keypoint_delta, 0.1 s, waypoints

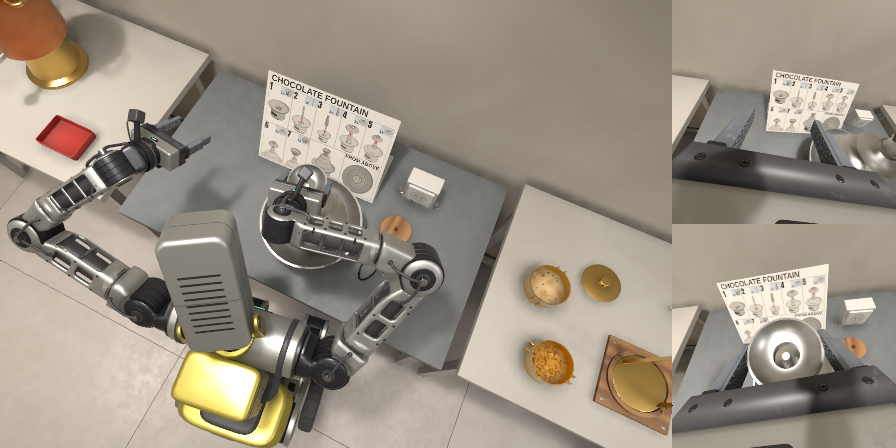R -56 880 445, 21 61 76, 96 1 -28, 90. L -330 843 555, 48 47 74, 84 0 -55, 78. Base. Camera 1263, 1 93 36, 100 -1 0

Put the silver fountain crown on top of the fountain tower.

R500507500510500498490500503 L501500500 B500500500
